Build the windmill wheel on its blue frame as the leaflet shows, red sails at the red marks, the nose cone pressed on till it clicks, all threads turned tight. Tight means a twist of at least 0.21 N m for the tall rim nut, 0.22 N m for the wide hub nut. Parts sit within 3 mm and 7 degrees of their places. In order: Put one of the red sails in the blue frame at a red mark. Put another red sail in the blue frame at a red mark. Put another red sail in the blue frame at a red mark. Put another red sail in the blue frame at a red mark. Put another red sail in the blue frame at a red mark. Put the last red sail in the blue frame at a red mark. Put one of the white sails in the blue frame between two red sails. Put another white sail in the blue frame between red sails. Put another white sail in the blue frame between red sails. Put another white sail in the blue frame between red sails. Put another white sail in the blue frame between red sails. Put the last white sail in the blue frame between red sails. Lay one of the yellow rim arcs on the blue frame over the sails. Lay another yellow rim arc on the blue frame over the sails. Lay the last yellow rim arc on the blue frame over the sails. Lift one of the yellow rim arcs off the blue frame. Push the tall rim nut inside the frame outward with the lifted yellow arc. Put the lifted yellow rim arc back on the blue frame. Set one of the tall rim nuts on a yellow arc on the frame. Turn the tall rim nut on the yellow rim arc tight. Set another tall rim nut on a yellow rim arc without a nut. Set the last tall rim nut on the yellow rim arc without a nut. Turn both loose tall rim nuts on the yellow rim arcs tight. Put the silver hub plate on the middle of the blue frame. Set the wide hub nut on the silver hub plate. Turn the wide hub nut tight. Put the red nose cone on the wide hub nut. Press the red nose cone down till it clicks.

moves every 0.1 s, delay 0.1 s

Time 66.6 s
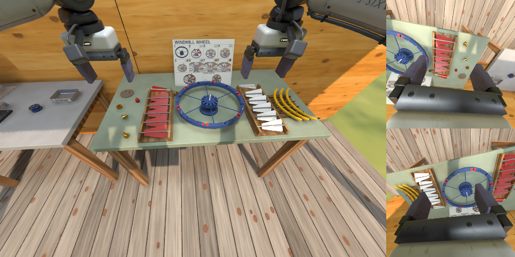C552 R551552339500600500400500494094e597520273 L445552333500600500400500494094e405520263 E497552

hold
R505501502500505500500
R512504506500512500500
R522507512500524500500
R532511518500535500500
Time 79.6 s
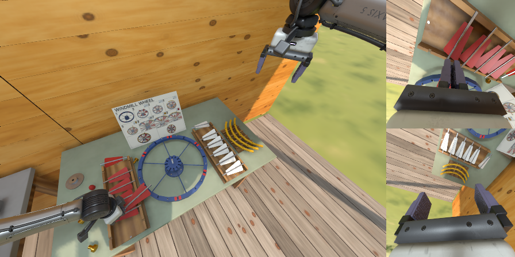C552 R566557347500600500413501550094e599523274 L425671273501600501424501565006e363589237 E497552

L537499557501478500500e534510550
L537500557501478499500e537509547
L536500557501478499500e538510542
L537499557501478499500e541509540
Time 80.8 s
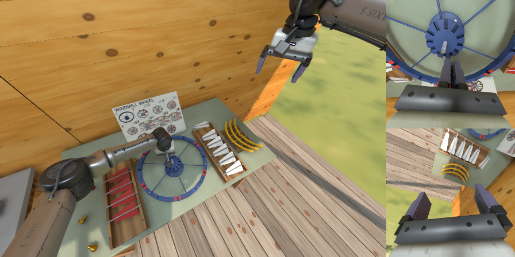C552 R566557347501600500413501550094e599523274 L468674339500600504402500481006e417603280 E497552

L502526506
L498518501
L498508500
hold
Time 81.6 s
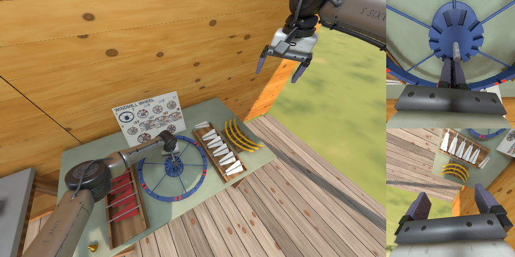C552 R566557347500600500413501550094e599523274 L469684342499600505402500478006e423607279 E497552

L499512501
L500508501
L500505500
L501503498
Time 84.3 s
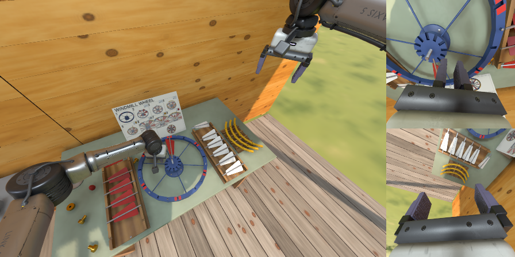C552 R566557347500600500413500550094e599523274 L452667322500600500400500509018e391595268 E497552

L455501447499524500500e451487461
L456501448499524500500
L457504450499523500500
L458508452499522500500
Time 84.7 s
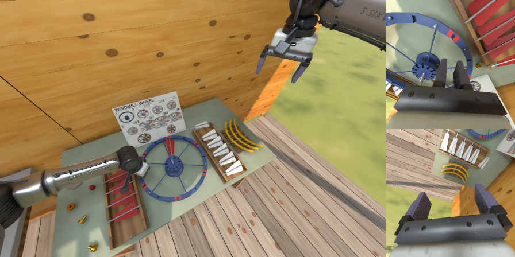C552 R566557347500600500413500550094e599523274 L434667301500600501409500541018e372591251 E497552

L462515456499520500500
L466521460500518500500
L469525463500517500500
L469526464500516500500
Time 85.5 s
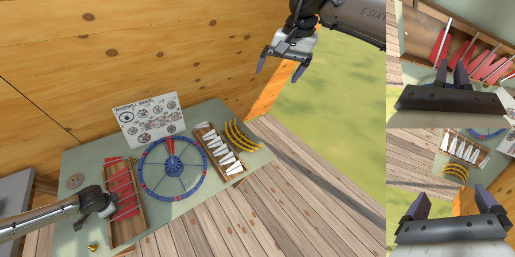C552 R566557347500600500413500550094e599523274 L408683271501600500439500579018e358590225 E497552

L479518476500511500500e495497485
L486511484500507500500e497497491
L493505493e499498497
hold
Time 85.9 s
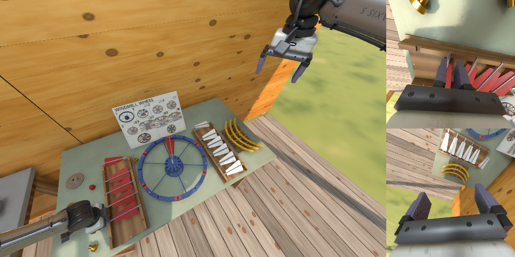C552 R566557347500600500413501550094e599523274 L399690260501600500453500588018e355589218 E497552

hold
hold
L501506500500501501500
L501511499
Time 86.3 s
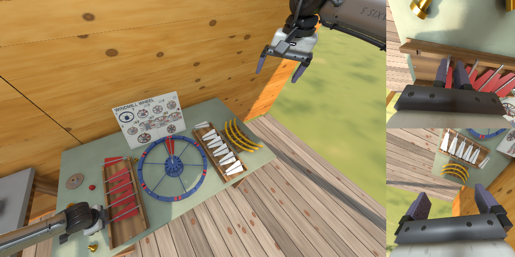C552 R566557347500600500413501550094e599523274 L398691260500600500453500589018e356589218 E497552

L502515498
L501515499
L500513499
L500508500
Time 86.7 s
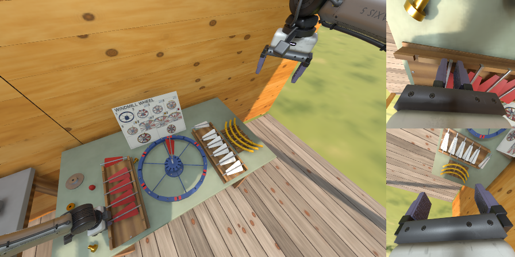C552 R566557347500600500413501550094e599523274 L399697259500600500454500589018e357592221 E497552

hold
L500501500
hold
hold
L500501500500500500482
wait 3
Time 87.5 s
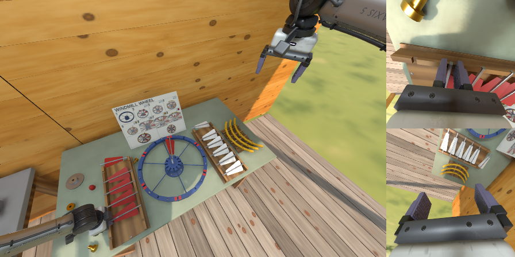C552 R566557347500600500413501550094e599523274 L399698259500600500454500589018e357593221 E497552

hold
hold
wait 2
L500498500
L500491500
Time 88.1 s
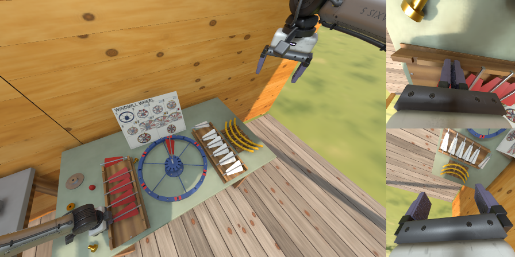C552 R566557347500600500413501550094e599523274 L399698259500600500454500589006e357593221 E497552

L501486501
L501485502500498500500
L506482507500494500500
L512473514500487500500
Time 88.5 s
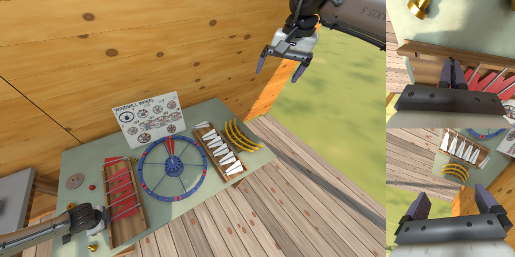C552 R566557347500600500413501550094e599523274 L400692260500600500451500587006e356590219 E497552

L521469525500479499500
L529472535500470499500
L536481543500462499500
L541490548501457499500e521513545
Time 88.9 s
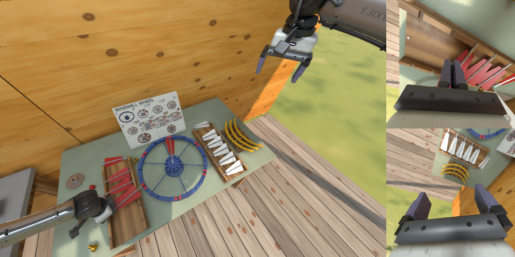C552 R566557347500600500413501550094e599523274 L408681271500600500426500567006e357589223 E497552

L542497550501455500500e527516549
L543500551502455500500e531518548
L543501551502454500500e534519545
L543501551502454500500
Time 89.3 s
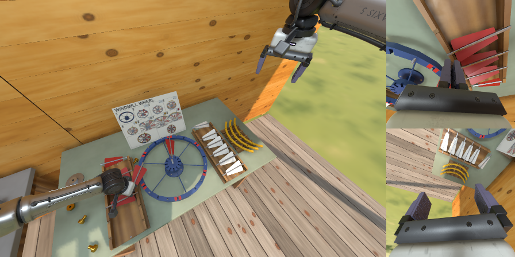C552 R566557347501600500413501550094e599523274 L428680294499600502400499501006e371598247 E497552

L543500551502454500500
L543500551502454500500
L542500551502454500500e549515537
L542500551501454501500e553512535
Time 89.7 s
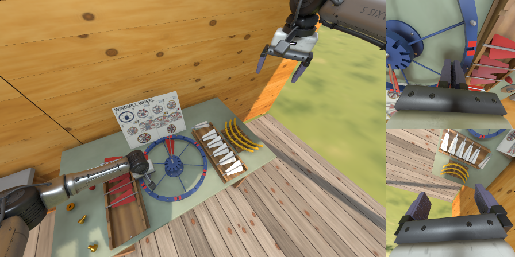C552 R566557347500600500413501550094e599523274 L445680315498600502420500440006e389605263 E497552

L540502548501456501500e555512532
L536506542501461501500
L526509531501471501500
L515509519501482501500
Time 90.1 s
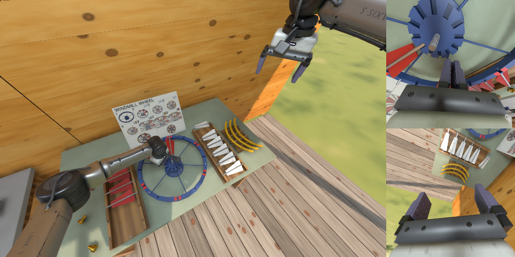C552 R566557347501600500413501550094e599523274 L459682331496600501459499409006e406609272 E497552

L506508510501491501500
hold
hold
hold
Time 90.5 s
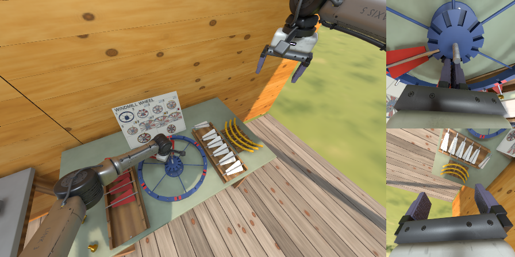C552 R566557347500600500413501550094e599523274 L461684335495600501470499405006e414611275 E497552

hold
hold
L498504500
L497507500501500500500
L498509500
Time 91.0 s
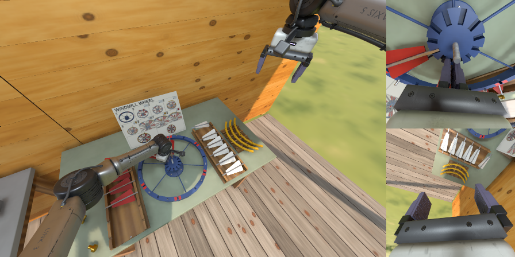C552 R566557347500600500413501550094e599523274 L461685335495600501470500405006e414612274 E497552

L499507500
L501505500
L502503499
L502502499500500499500
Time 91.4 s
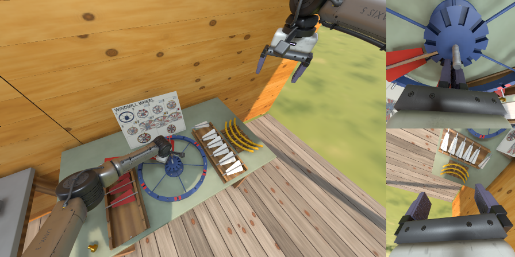C552 R566557347500600500413501550094e599523274 L461688335495600502470500405006e415613274 E497552

L501501500499500498500
L500501500499500497500
L501501500499500496500
hold
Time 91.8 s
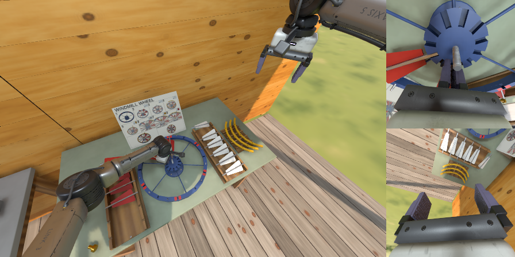C552 R566557347500600500413501550094e599523274 L461688335498600501470500405006e414614274 E497552

hold
L500497500500500501500
L499494500500500502500
L498491501501500503500
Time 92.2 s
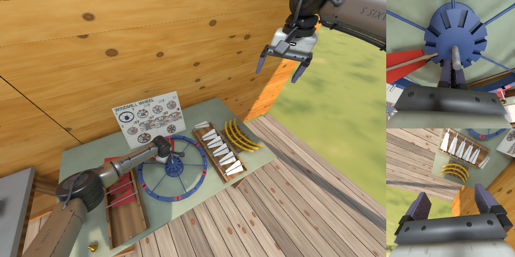C552 R566557347500600500413501550094e599523274 L461687334498600501470500405006e414613274 E497552

L498491501501500503500
hold
L500498500500500501500
hold
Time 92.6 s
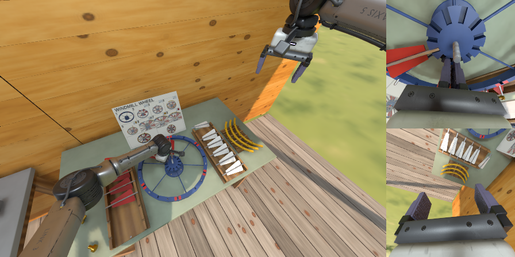C552 R566557347500600500413501550094e599523274 L461685335495600502470500405006e414612274 E497552

hold
L500502500
L500505500
L501507500
L501506500
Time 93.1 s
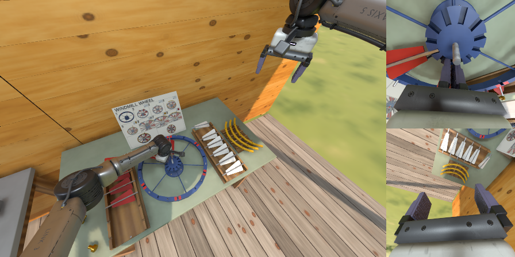C552 R566557347500600500413501550094e599523274 L461686335495600502470500405006e414612274 E497552

L501504500
L502503499
L502502499500500499500
L501501500499500498500
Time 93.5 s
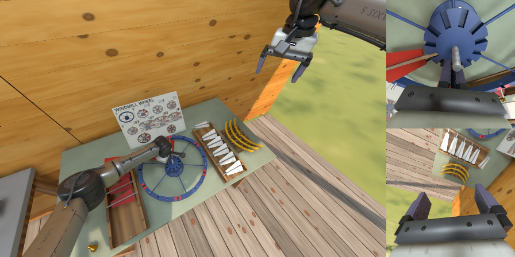C552 R566557347500600500413501550094e599523274 L461688334495600502470500405006e415614274 E497552

L499501500499500497500
L500501500499500497500
hold
L500500500500500499500
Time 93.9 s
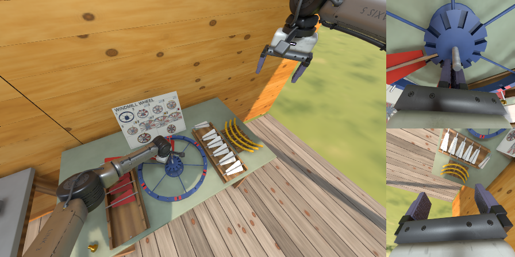C552 R566557347500600500413501550094e599523274 L461688334499600500470500405006e415614273 E497552

hold
hold
L500500500500500500512
hold
hold
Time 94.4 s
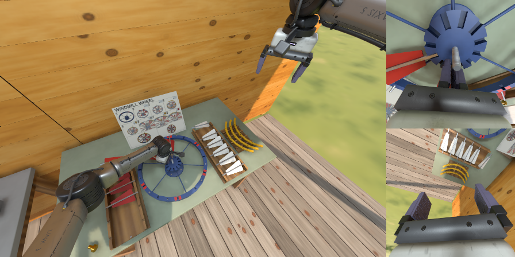C552 R566557347500600500413501550094e599523274 L461688334500600500470500405006e414614273 E497552

hold
hold
hold
L499498500e499495502
L499494500
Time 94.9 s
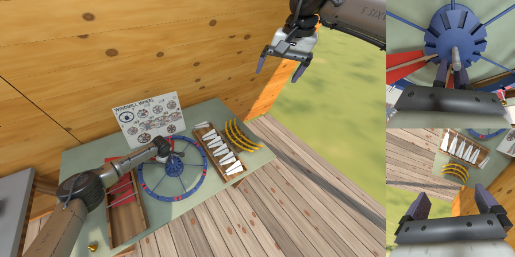C552 R566557347500600500413501550094e599523274 L461688334500600500470500405018e414614273 E497552

L494488496500498500500
L487484489500496500500
L475485480500493500500
L463490470500489500500
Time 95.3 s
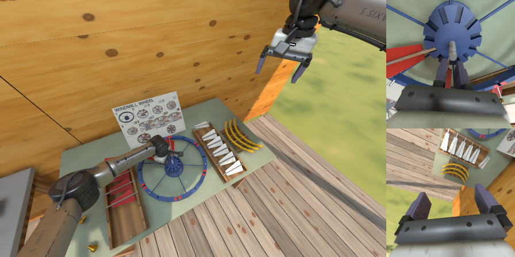C552 R566557347500600500413501550094e599523274 L458683331500600501474501404018e405611271 E497552

L455496463499486500500
L451499459499484500500e449494466
L451500459500484500500e451492463
L451500459500484500500e454490461
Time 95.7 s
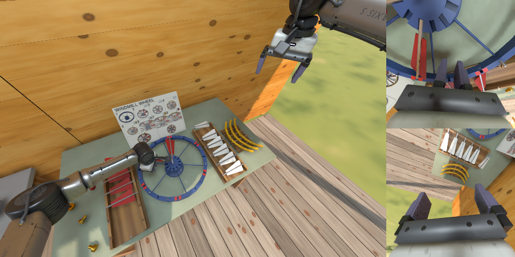C552 R566557347500600500413500550094e599523274 L440681316500600500493500400018e385609257 E497552

L450500459499484500500
L450501459499484500500
L450500460500485500500
L451500459500485500500
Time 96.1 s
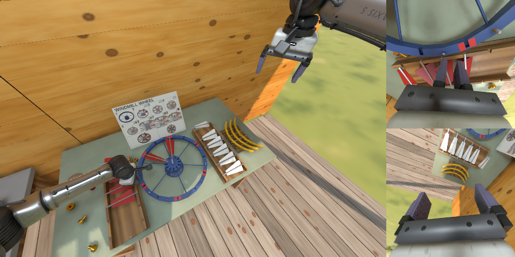C552 R566557347500600500413500550094e599523274 L422681302500600500513500401018e372605244 E497552

L452502460500485500500
L454505462499485500500
L459511466499487500500
L465518471500489500500
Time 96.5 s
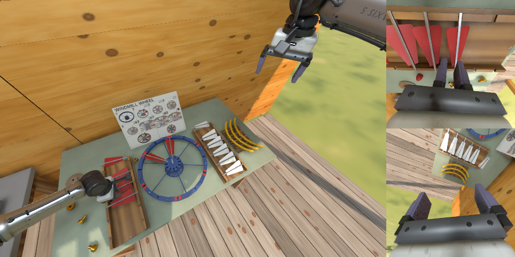C552 R566557347500600500413500550094e599523274 L403682285500600500534500406018e360599226 E497552

L474521478500492500500e494495484
L483517486500494500500e497497492
L491510494
L496505497
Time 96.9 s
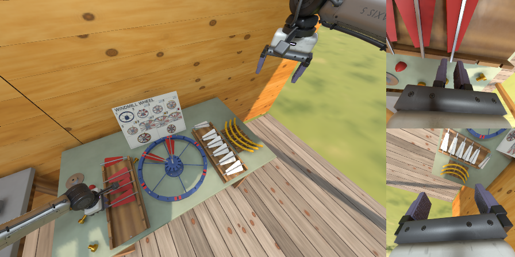C552 R566557347500600500413500550094e599523274 L391689276500600500546500411018e357597218 E497552

hold
L500500500
hold
L501503500
L501508500
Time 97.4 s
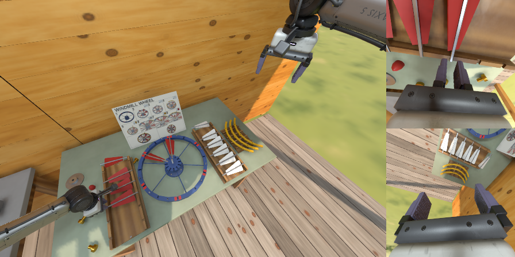C552 R566557347500600500413501550094e599523274 L390691275500600500546500411018e357597217 E497552

L501513499
L501515500499500500500
L501515500
L500511500
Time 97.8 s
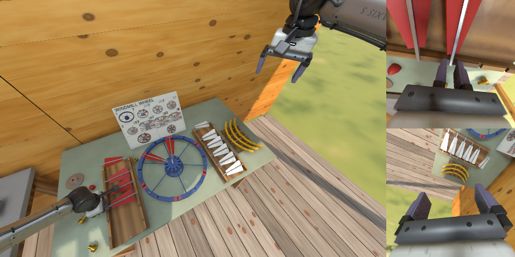C552 R566557347500600500413501550094e599523274 L391695275500600500546500411018e358599219 E497552

L499506499
hold
hold
L501501500500500500482
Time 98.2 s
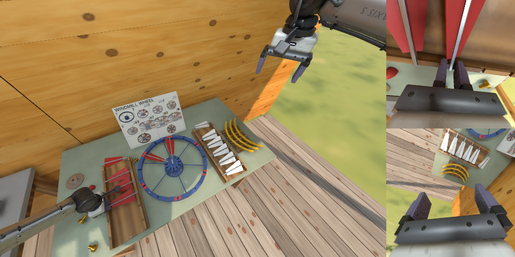C552 R566557347500600500413501550094e599523274 L391698275500600499546500411018e359601219 E497552

hold
hold
hold
hold
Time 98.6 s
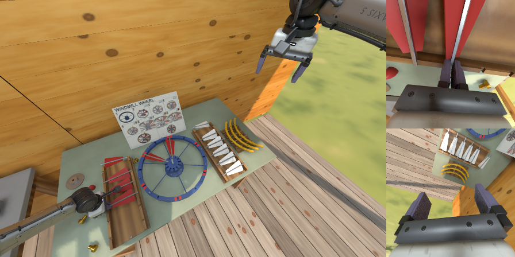C552 R566557347500600500413501550094e599523274 L391698275500600499546500411006e359601219 E497552

hold
L500500500
L500494500
L501488500
L501485502500501500500
L504485503500505500500
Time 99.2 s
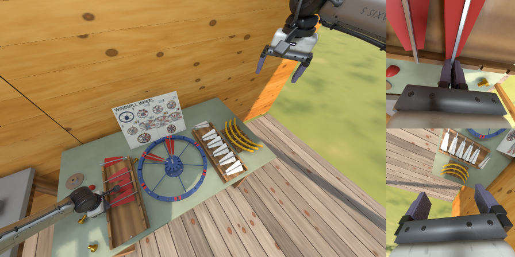C552 R566557347500600500413501550094e599523274 L391695275500600499546500411006e358600219 E497552

L513479509500515499500
L523472516500526499500
L534467524500537499500e504495519
L541467528500545499500e509498529
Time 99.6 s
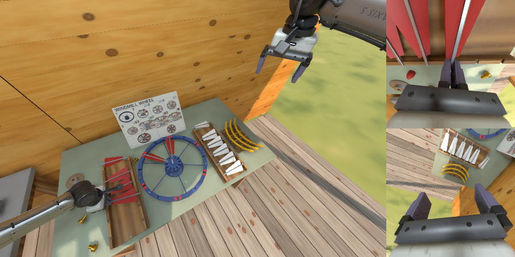C552 R566557347500600500413501550094e599523274 L397686279500600499522499402006e358597220 E497552

L545475531500550498500e514502536
L546485532500552498500
L548493532499553499500
L548498532499554499500
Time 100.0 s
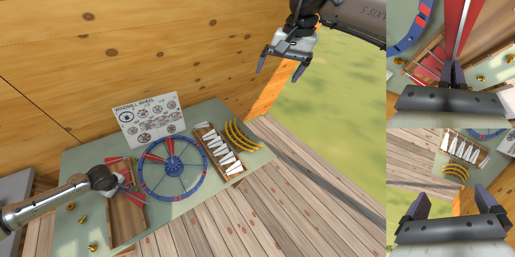C552 R566557347500600500413501550094e599523274 L415676292501600499453499412006e363598234 E497552

L548500532499554499500
L548500532500554499500e536504545
L548500532500554499500
L548500533499554499500
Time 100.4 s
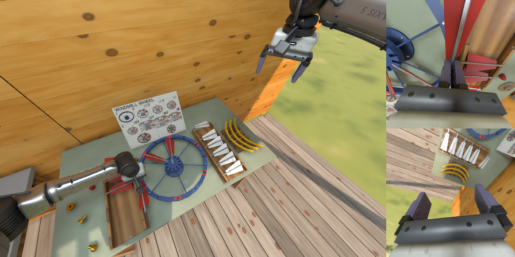C552 R566557347500600500413501550094e599523274 L437676307500600497402499479006e380602257 E497552

L547502532499554500500
L545504531499552500500
L541511528499547500500e546504529
L535516524500541500500e543504524
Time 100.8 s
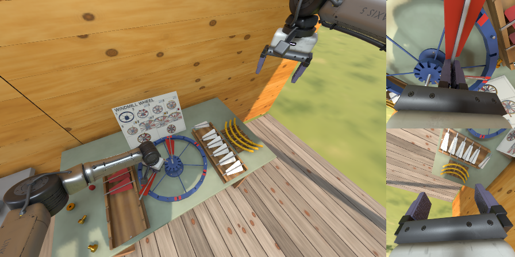C552 R566557347501600500413501550094e599523274 L454678318498600495409500542006e394603268 E497552

L525517517500529500500
L515513510500518500500
L506508504500509500500
hold
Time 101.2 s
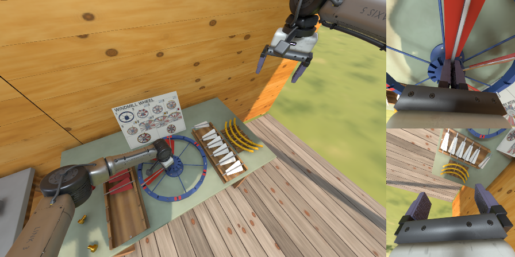C552 R566557347500600500413501550094e599523274 L463684325496600496432500573006e409606275 E497552

hold
hold
L500503499
L500507499
L500508499
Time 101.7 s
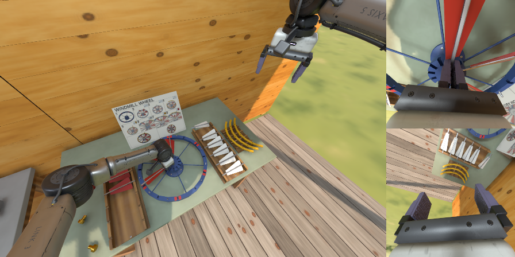C552 R566557347500600500413501550094e599523274 L463685325496600497432500573006e410607275 E497552

L500507500
L501505501
L501504501
L501502501501500499500
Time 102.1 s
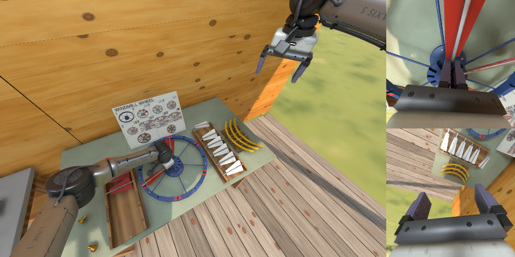C552 R566557347500600500413501550094e599523274 L463687325496600496432500573006e411608275 E497552

L500501500502500498500
L500500500503500497500
L500500500
L500500500502500498500
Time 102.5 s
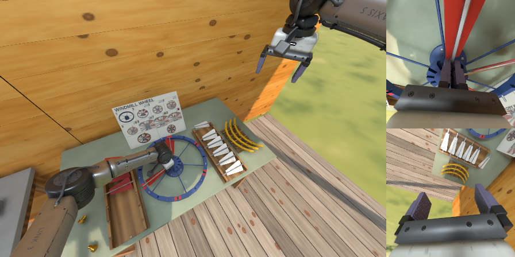C552 R566557347500600500413501550094e599523274 L464688325499600499432500573006e409608274 E497552

hold
L500500500500500500500
hold
hold
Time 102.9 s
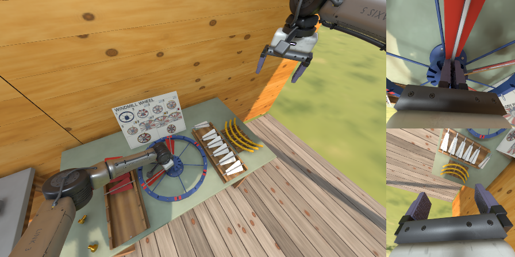C552 R566557347500600500413501550094e599523274 L463688325500600501432500573006e409609274 E497552

L499500500500500500512
hold
hold
hold
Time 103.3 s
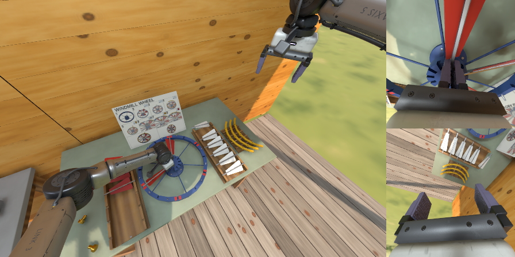C552 R566557347500600500413501550094e599523274 L464688325500600500432500573010e409609274 E497552

hold
hold
L500499500
L499495500500498500500
L495490498500495500500
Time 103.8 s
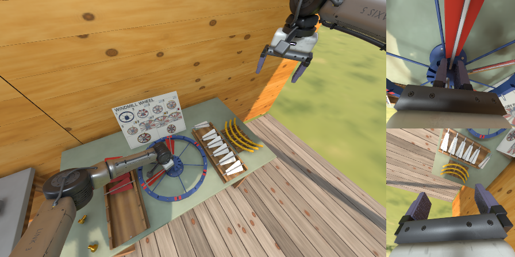C552 R566557347500600500413501550094e599523274 L464688325500600500432500573018e408608274 E497552

L485482494500485500500
L473477489500474500500
L460479484500461500500e460487482
L452486480499452500500e456490475
